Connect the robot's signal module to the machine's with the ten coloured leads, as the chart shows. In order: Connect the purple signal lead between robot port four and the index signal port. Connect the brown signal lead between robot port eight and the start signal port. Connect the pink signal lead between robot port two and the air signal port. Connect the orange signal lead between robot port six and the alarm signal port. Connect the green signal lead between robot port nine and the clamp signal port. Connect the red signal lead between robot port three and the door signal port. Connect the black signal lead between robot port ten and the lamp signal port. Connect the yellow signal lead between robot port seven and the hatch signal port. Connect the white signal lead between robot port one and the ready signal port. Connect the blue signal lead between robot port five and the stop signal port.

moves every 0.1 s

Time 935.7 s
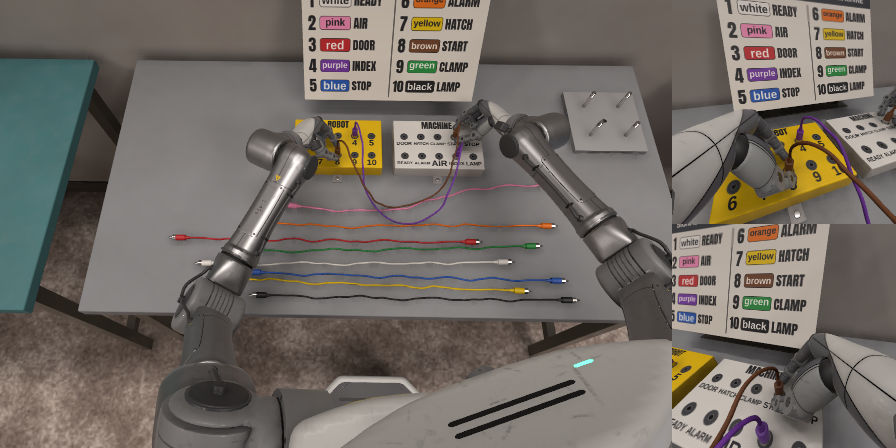C567 R575744418441581501502500600012t515531634i517570636m507548571r489545564e626689307 L499744406558582498498498400011t515469635i516431635m507452571r489456564e443706296

Rt500501500i500499500m499499507r500499506 Lm500501507r500501506
Rt500502500m499500506r500500504 Li500501501m500500506r500500504
R500497498 L499498499t500499500i500502500r500500503
R502492498 L498493499
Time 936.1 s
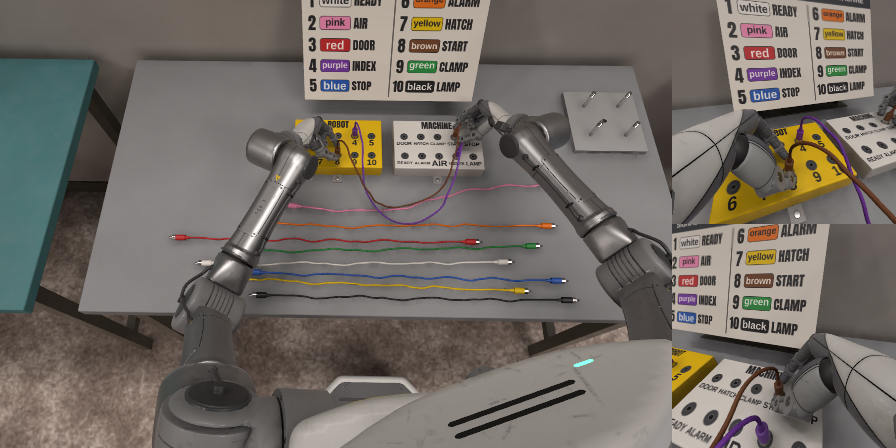C567 R575744418441581501502500600010t515532634i517569636m507547579r489543570e626689307 L498744406558582498498498400010t515468635i517431636m507453579r489457570e443706296

R505485498m500500501r500500501 L495486499m499500501
R508475499m500500501 L492477499
R511470498500500499500 L490472499m500500501
R511468498501499495500 L491473499500500504500
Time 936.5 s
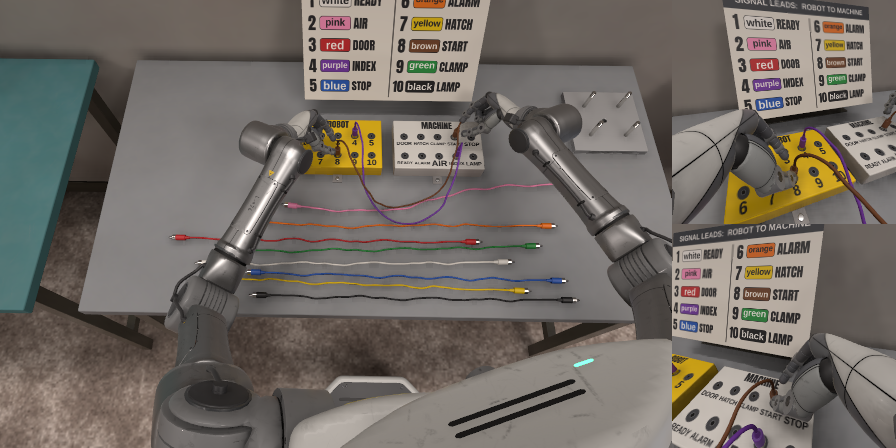C567 R578736418442581501502500600010t515532634i517569636m507547580r489543571e631687307 L496736406558582498498498400009t516468635i517431636m507453580r489456571e440705297

R510469498501498491500 L492475499500501508500
R514467496501498486500e516479506 L492474498501501513500
R520468493501497483500 L491473496501501516500
R527473488502497481500 L490474492501501518500
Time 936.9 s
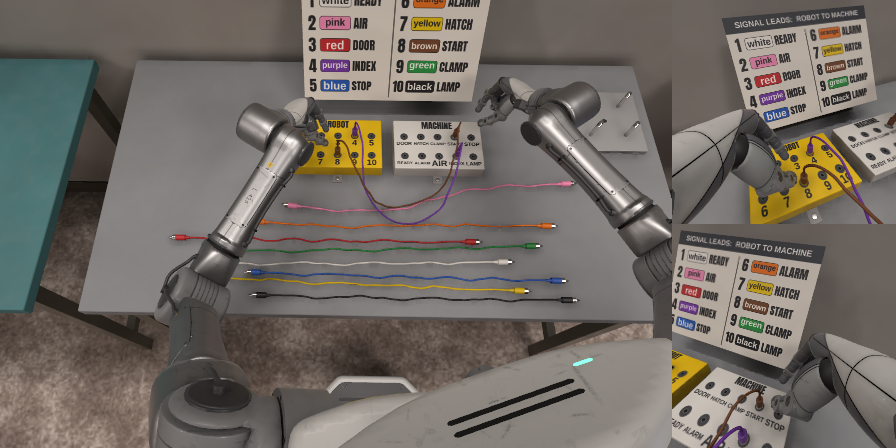C567 R585724417457590501499498600010t515532634i517569636m507547580r489543571e639679307 L492726405544590499498499400009t516468635i517431636m507453580r489456571e436701300

R531482484502497481500 L490476488501501519500
R534492481502497481500 L489483482501502519500e487488507
R535499480501497481500 L489489478500502519500
R534503479501497481500 L489497476500502519500
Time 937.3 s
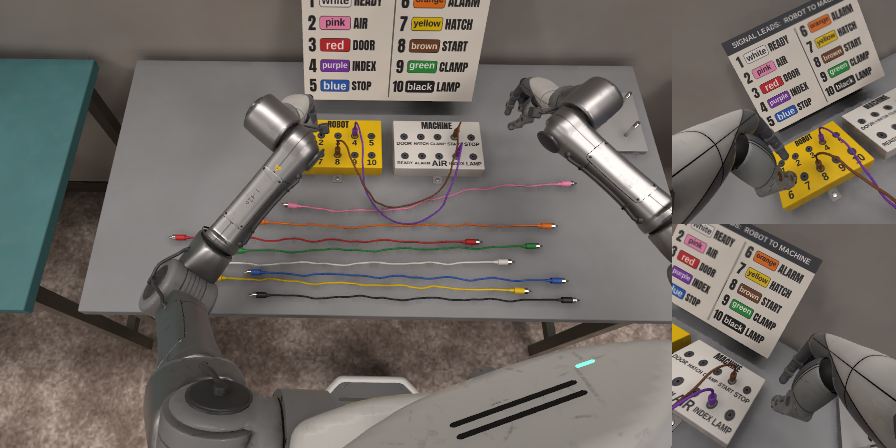C567 R600719410483599503494496600010t515532634i517569636m507547580r489543571e648674302 L486719399518598500496501400009t516468635i517431636m507453580r489456571e431697302

R533505480501497481500 L491503475500501518500
R534508480502496481500 L491509474500501518500
R533510480502496481500 L492513475501501519500
R532515480501497481500 L493518477500502519500
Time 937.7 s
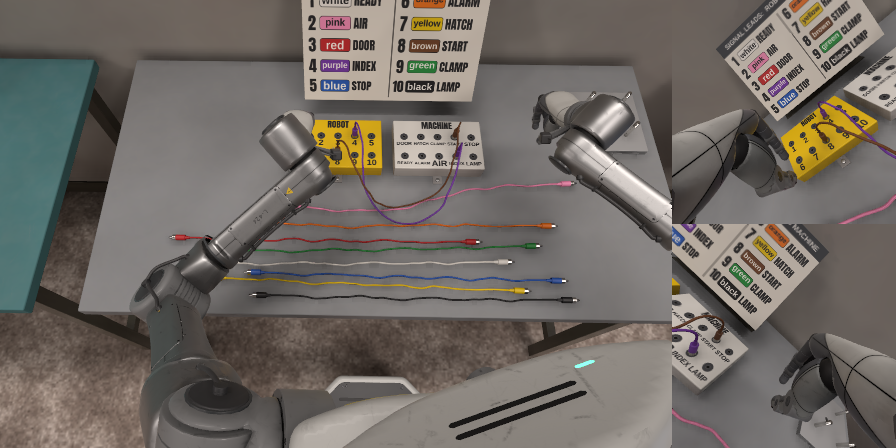C567 R615723402510599505489496599010t515532634i517569636m507547580r489543571e655672296 L481722390493600502495501400009t516468635i517431636m507453580r489456571e428698299

R530519481502498481500 L494520479500502519500
R528524482502497481500 L494523481500501519500
R526526483502497481500 L495524482501501519500
R524526485502497482500 L496525484501501518500
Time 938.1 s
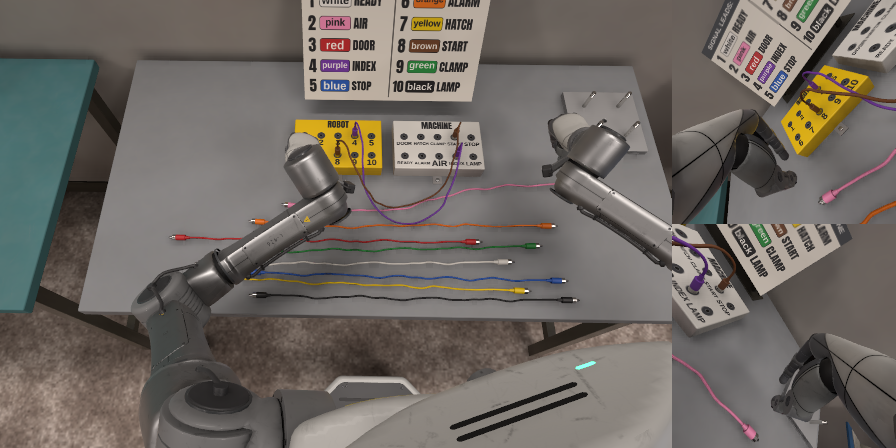C567 R628732395535593509484497599010t515532634i517569636m507547580r489543571e658675289 L478731382467594503493501400009t516468635i517431636m507453580r489456571e429700297

R521524486501498483500e500508492 L496524485501501518500
R518520488501498486500 L496522487500501516500
R514516490501499489500 L497519489500501513500
R511513492501499492500 L497515491500501510500
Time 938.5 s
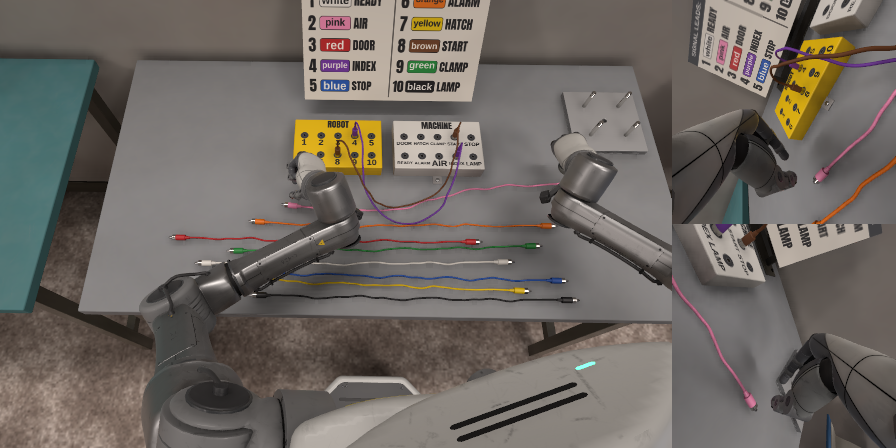C567 R637740391553584511481499598010t515532634i517569636m507547580r489543571e658678286 L476740377447584505492500400009t516468635i517431636m507453580r489456571e431702295

R507508494501499495500 L498511492501500507500e502500501
R505505495 L498507495e500499501
R503503497500500499500 L498504497500500501500
L498502498
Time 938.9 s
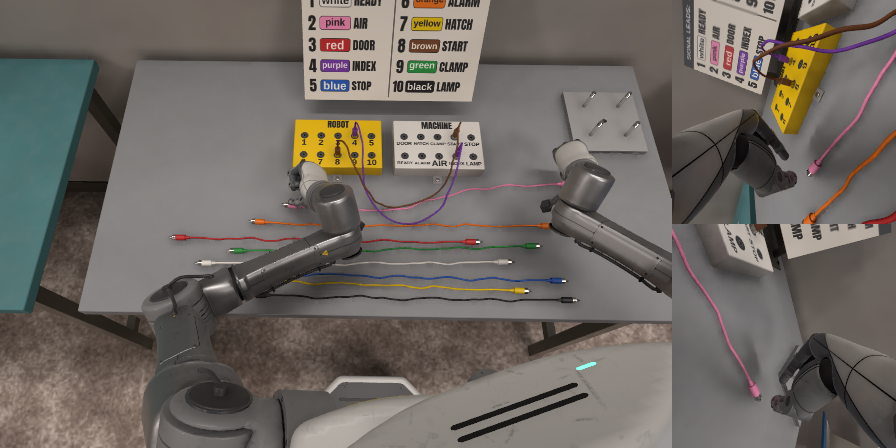C567 R639743389557582512480500598010t515532634i517569636m507547580r489543571e658679284 L475743375441581506491501400009t516468635i517431636m507453580r489456571e431702295

hold
hold
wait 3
L498500498
hold
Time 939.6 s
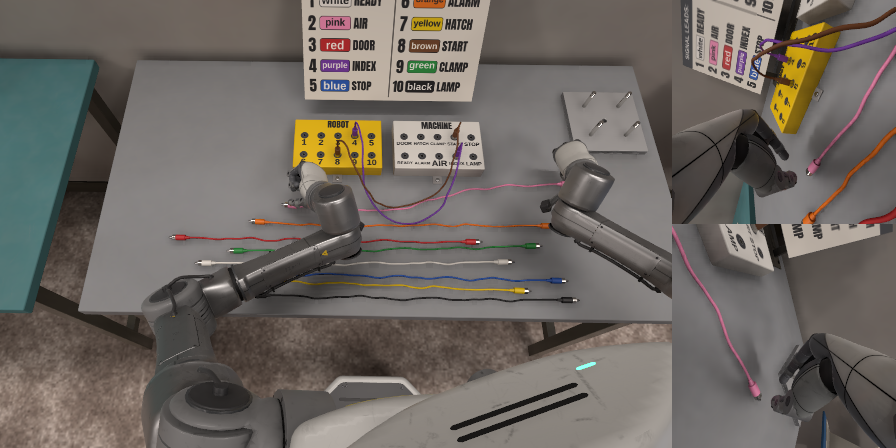C567 R640743389557581512480500598010t515532634i517569636m507547580r489543571e658679284 L475743375441581505491500400009t516468635i517431636m507453580r489456571e431702295

hold
hold
R499505500501503495500 L500505499500500505500
R499512501501506490500 L500512499501500510500
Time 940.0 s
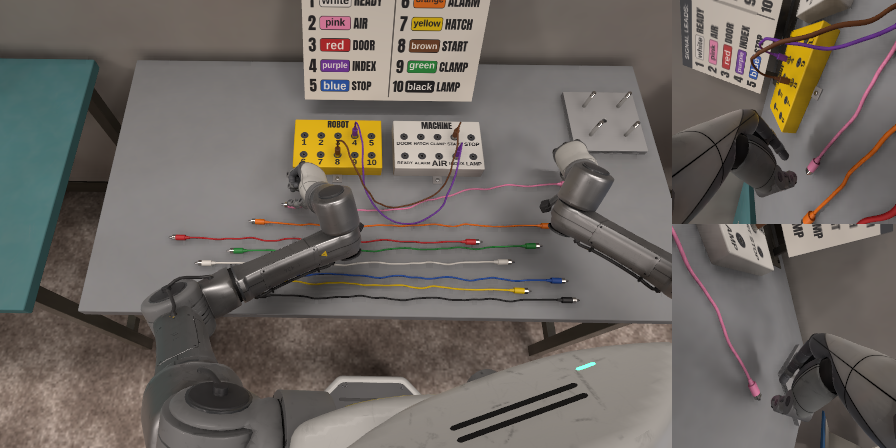C567 R640744389559580511481500598010t515532634i517569636m507547580r489543571e657680285 L475744375439579505491500400009t516468635i517431636m507453580r489456571e432703295

R497518501502508486500 L501519499501500515500
R497519502502509483500 L501521499501500517500
R497520501502509483500 L501520499501500517500
R497518501502508484500 L501517499502500514500
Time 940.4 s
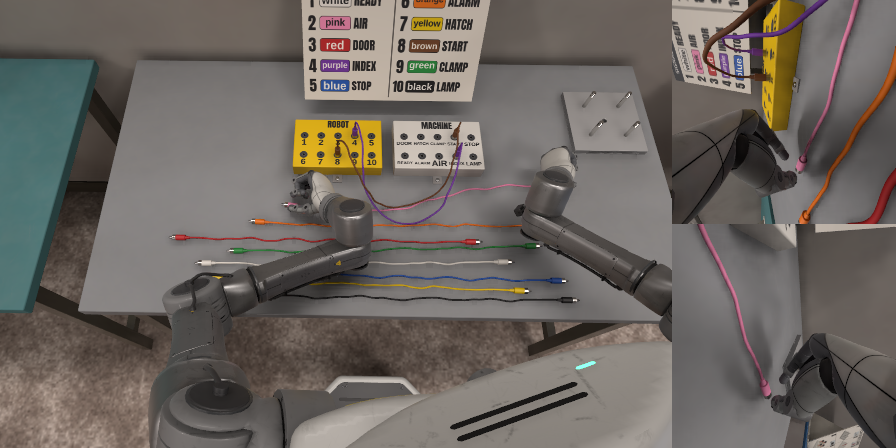C567 R640751390573568506492501600010t515532634i517569636m507547580r489543571e646689290 L475751375425566506491500400009t516468635i517431636m507453580r489456571e440704297

R497515499502505489500 L501514498501500509500
R498511498501503494500 L500512498
R500507498 L499508499
R499505499 L499505499
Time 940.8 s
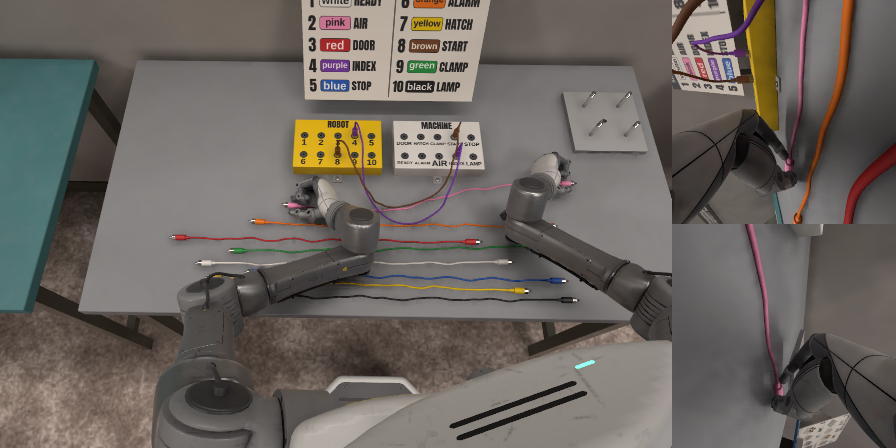C567 R640757390582558501499500600010t515532634i517569636m507547580r489543571e639693293 L475757375418557507492500400009t516468635i517431636m507453580r489456571e444706298

R499502499
hold
L499501499500500500500
Ri500499500
Rt500502500i500497500 Lt500497500i500503500
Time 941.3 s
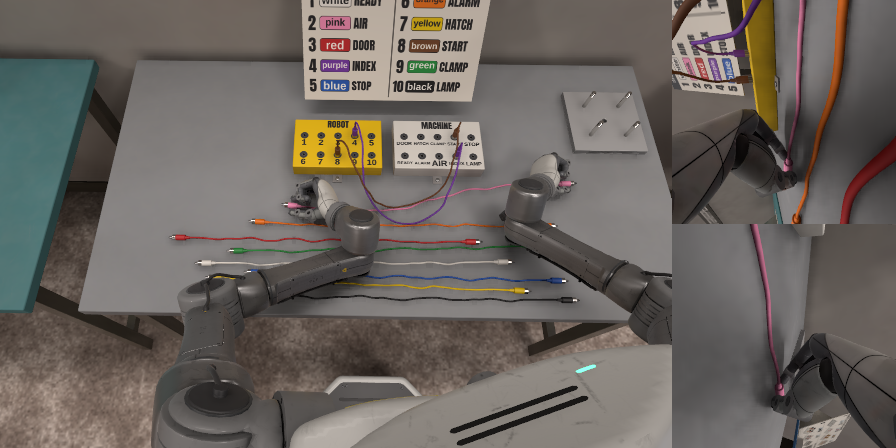C567 R640757390582557501499499600010t515532634i516569636m507547580r489543571e638694293 L475757375418557507492500400009t516468635i516431636m507453580r489456571e444706298

Rt501505500i501494500 Lt501494500i501506500
Rt501506500i501494500
Rt501507499i501492499 Lt501493499i501508499
Rt501507499i501492499 Lt501493499i501508499
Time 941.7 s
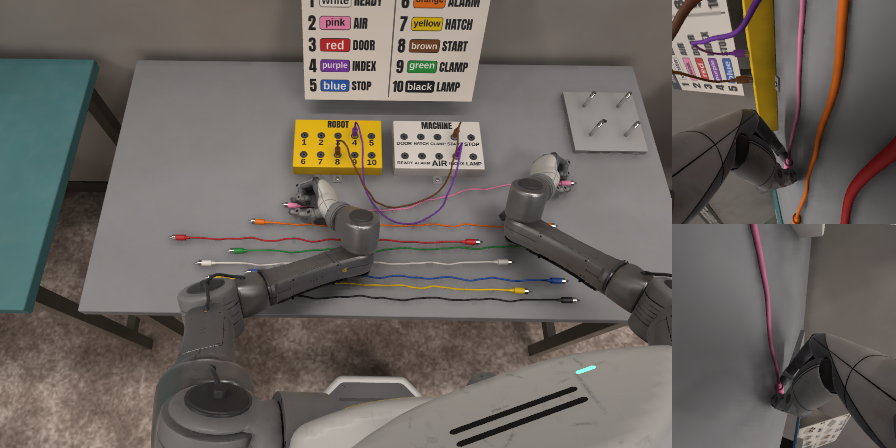C567 R640757390582557501499499600005t516535635i517564636m507547580r489543571e638694293 L475757375418557507492500400004t516465635i517436636m507453580r489456571e444706298

Rt501507499i501493499 Lt501493499
Rt501506498i501493498 Lt501492498i501508498
Rt502517494i503483493m500500497r500500497 Lt502482494i503518493m500500497r500500497
Rt503527489i505474488 Lt503472488i505527487
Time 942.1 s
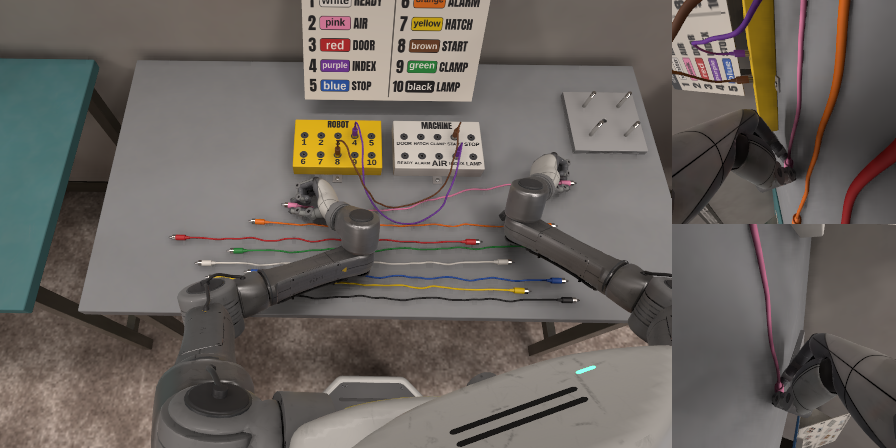C567 R640757390582557501499499600001t516537634i517562636m507547579r489544571e638694293 L475757375418557507492500400001t516463635i517438636m507453579r489456570e444706298

Rt503528488i506472486m500500496r500500497 Lt503470487i505528486m500500496r500500497
Rt503528488i506472486m500500497r500500497 Lt504470487i506529486m500500497r500500497
Rt503528489m500500497r500500497 Lt503471488m500500497r500500497
Rt503528489m500500497r500500497 Lt503471488m500500497r500500497
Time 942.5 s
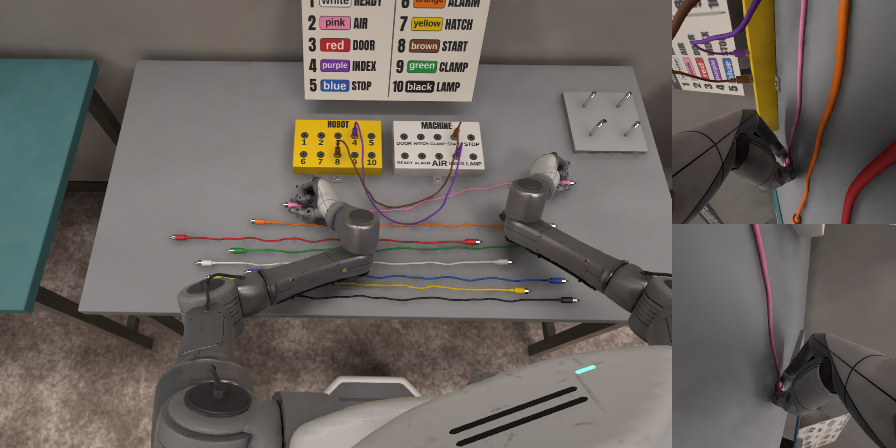C567 R640757390582557501499499600000t516538634i517561636m507547575r489544566e638694293 L474757375418557507492501400000t517462634i517438636m507453575r489456566e444706298

Rt503528489m500500497r500501497 Lt503471488m500500497r500499497
Rt503528489m500500497r500501497 Lt503471487m500500497r500499497
Rt503528489m500500497r500501497 Lt503471487m500500497r500499497
Rt503528489m500500497 Lt503471487m500500497
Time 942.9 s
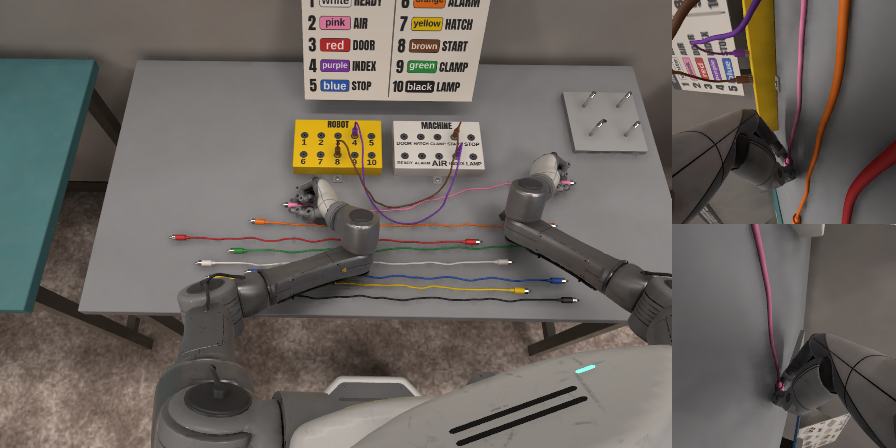C567 R640757390582557501499499600000t516538634i517561636m507548571r489545562e638694293 L474757375418557507492500400000t517462634i517438636m507452571r489455562e444706298

R500499499t503528489m500500497r500501498 L500499499t503471488m500500497r500499498
R500496498t503528489m500501497 L500496498t503471488m500499498
R500489497500499502500t503528488r500502499e508493501 L499489498500500498500t503471488m500499498r500498499
R500482496500499503500t502521492i504479491 L499482496500500496500t502478492i504522491
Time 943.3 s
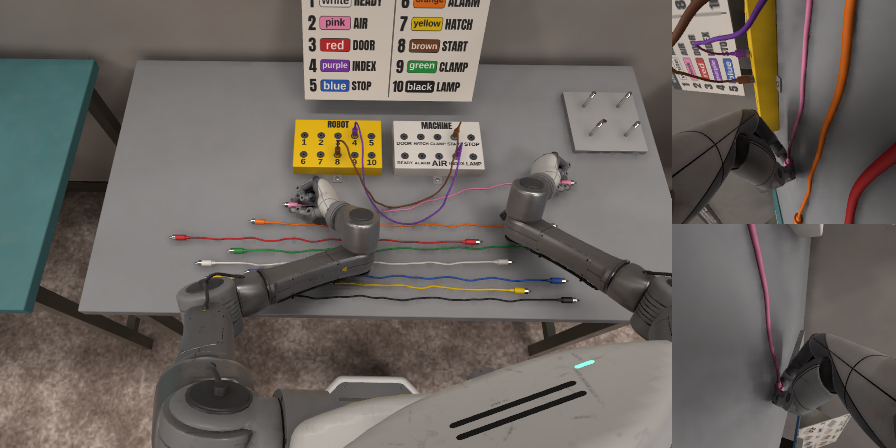C567 R640755390581558502498500600001t516538634i517561635m507549568r489546560e640693292 L475755375419558507492500400001t517462634i517438636m507451568r489454560e443706297

R500476494499499506500t501517494i503483494 L499477494500500494500t501486496i502515495e487495501
R499475492498499509500t501513496i502487496 L499476492500500492500t501484495i503516494e486495500
R500479493498499508500t501515495i501485494 L499480493500499492500t502481494i504519493
R500485495499499506500t502517494i503481492 L500486495500499493500t502478492i504522491
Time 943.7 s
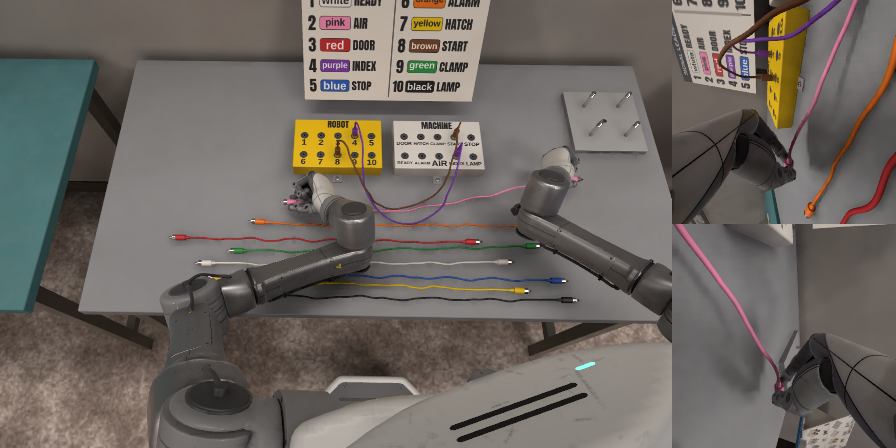C567 R639747388576565502497501600001t516538634i518562636m507549568r489547560e648688289 L475747373424565507491501400002t516462635i517438636m507451568r489453560e437704297

R499493497499500504500t501515495i503483494 L499493497t502475490i503525489
Rt501513496i502486495 Lt502483494i501517493
Rt501514496 Lt501486495i501515494
Rt501514496 Lt502486495
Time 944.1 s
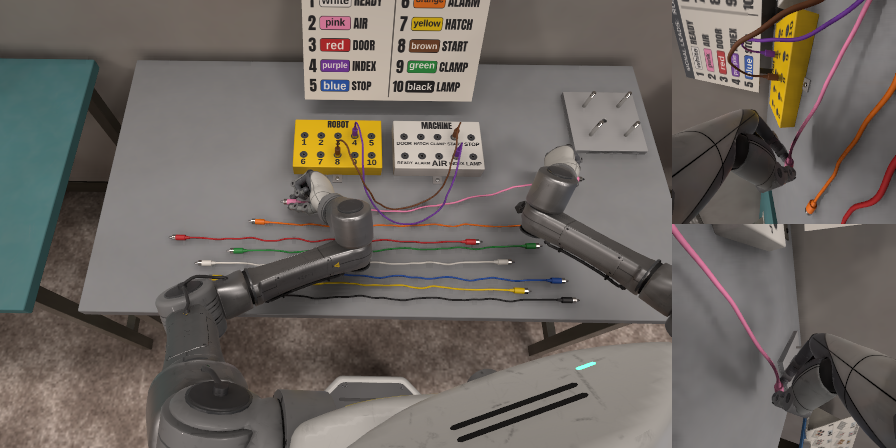C567 R639745387572569501496502600002t516537634i517562636m507549568r489547560e649687289 L475745372427568506492501400001t516462635i517438636m507451567r489453560e436704296

Rt501514496 Lt502485496i502515495
Rt501514496 Lt502485496
Rt501514495
Rt501514495
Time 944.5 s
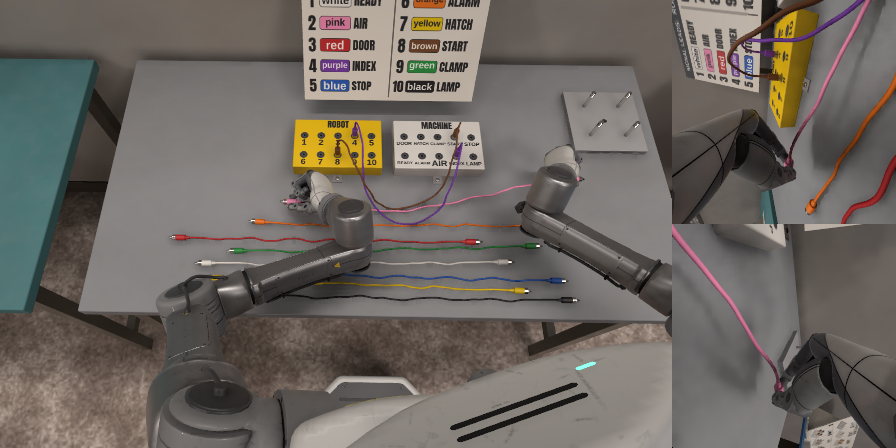C567 R639745387573569501496502600002t516537635i517562636m507549568r489547560e649687289 L475745372427568506492501400001t516462635i517437636m507451567r489453560e436704296

R499498499t501514496
R498497493t501514496 L499498495500500499500
R497495486500500501500t501514496 L498496490
R496494475500499502500t501514496 L496494483500500498500
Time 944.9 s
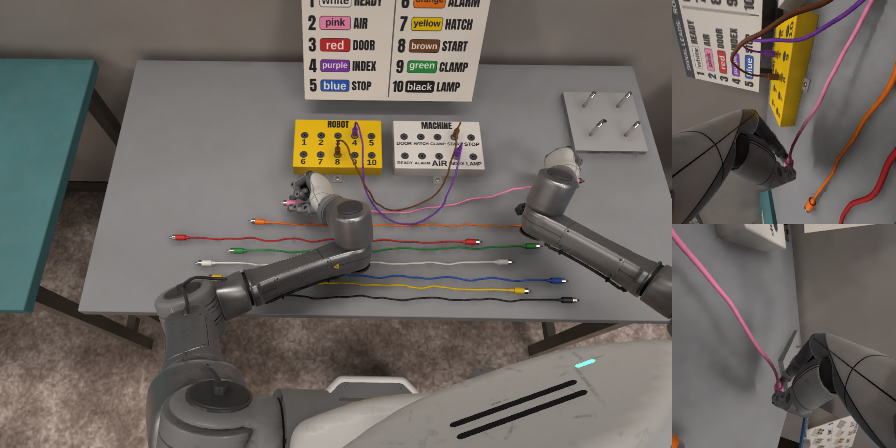C567 R639745385572569501496502600002t516537635i517562636m507549568r489547560e650687287 L475745370427569506492501400001t516462635i517437636m507451567r489453560e435704295

R494491466500499503500t501515495 L495492478499500497500
R492489457499500504500t501515495e519496475 L494490472499500496500
R491488450499500504500t502518494i503482493e520494472 L493488467500499495500t502483494i503518493
R490487445499500505500t502521492i504479491e520494468 L492487465500499495500t502480493i504521492
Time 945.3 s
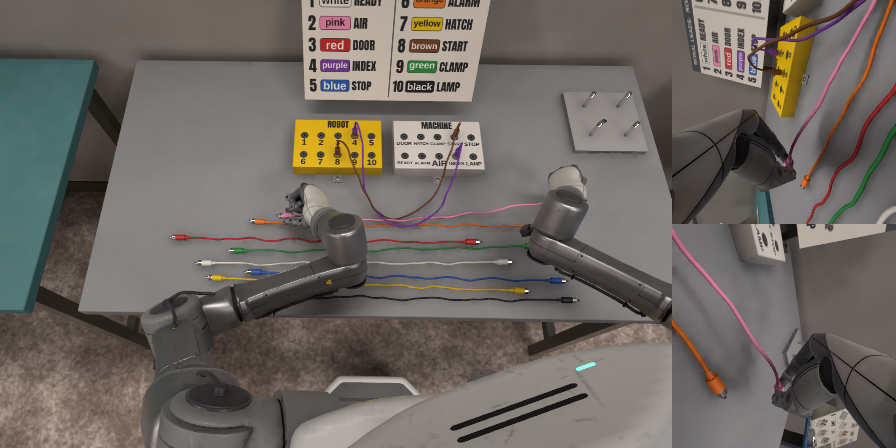C567 R636741369568573502495502600002t516537634i517562636m507549568r489547560e658685276 L473741360432573506492501400001t516462635i517438636m507451567r489453560e429706288

R490487443499500505500t502523491i504477490e519493466 L492487464500499495500t502477491i504524490
R488486444498499506500t503526490i505474488 L492486465499500494500t503475490i505526488
R486484447497499507500t503528488i503472486 L493484467499500493500t503472488i502529486e483499480
R480478464497499511500t503528489 L495479482499499489500t504471488i502530485e486497488
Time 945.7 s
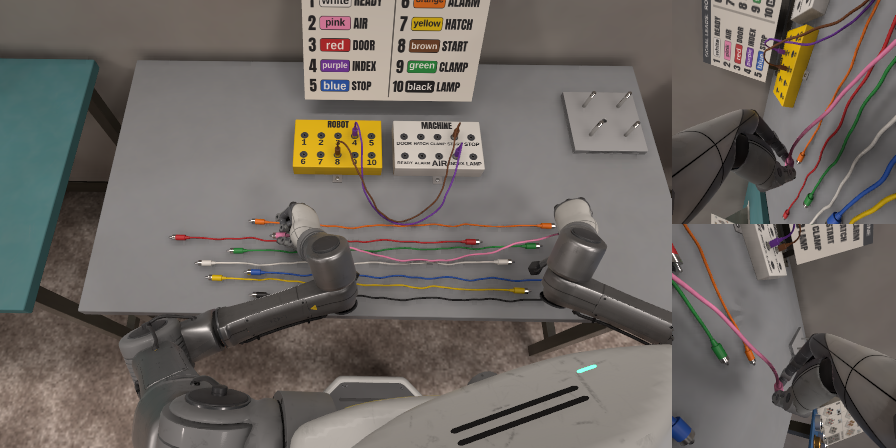C567 R630736346561579503493503600001t516538634i518561636m507549568r489547560e666682261 L470735346439579506492501400000t517461635i517438636m507451567r489453560e422706278

R475473485496499515500t503528488 L499474502499499484500t504471488e491495498
R471470510496498519500t503528488 L502471522499499481500t504471488i506529486e496494509
R470470528496497520500t503528488 L505471535499499480500t504472488i506528487e501493517
R470470537496497520500t503528488 L506471541499499480500t503477491i504523490e504493520
